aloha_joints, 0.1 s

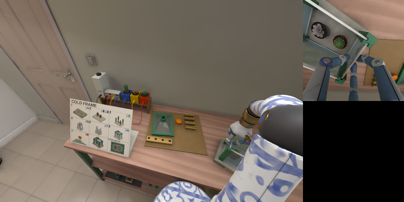R joints 18 23 -8 102 4 58 -96, 465 -178 142, -2 3 -100, 38 93 2, 16, tips 0 -18 146, 12 8 146, -12 8 146. Torso joints 508. Base. Camera 22 172 722, 74 19 -64, 25 -97 0
[0.317, 0.398, -0.133, 1.772, 0.078, 1.011, -1.667, 0.11, 0.000, -0.018, 0.146, 0.012, 0.008, 0.146, -0.012, 0.008, 0.146, 0.508, 0.000, 0.000, 0.000]

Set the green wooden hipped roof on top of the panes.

[0.317, 0.397, -0.133, 1.770, 0.078, 1.013, -1.667, 0.15, 0.000, -0.019, 0.147, 0.017, 0.010, 0.147, -0.017, 0.010, 0.147, 0.508, 0.000, 0.000, 0.000]
